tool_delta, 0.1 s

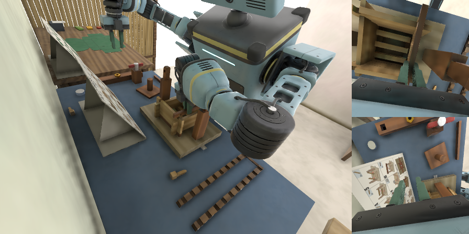R -249 269 803, -1 100 -1, 81 1 58, 28. L 97 417 542, 16 98 13, 60 1 -80, 11. Base. Camera 567, 7 65 76, 99 -11 0

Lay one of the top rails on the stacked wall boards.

L500500505500500500489 B500500500
